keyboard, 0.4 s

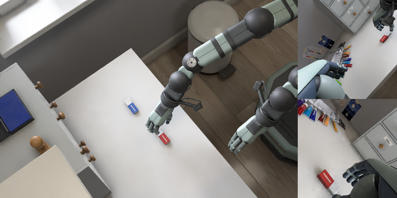R -62 1380 465, -2 100 -7, -74 -6 -67, 37, tips 13 15 104, 18 64 105, 3 64 105, -10 65 102. L 189 1253 383, 0 100 0, 80 0 59, 81, tips 13 10 103, 18 -89 104, 3 -89 105, -11 -90 102. Camera 1436, -7 92 38, 100 8 0

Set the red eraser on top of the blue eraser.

R> a7 f5 s13
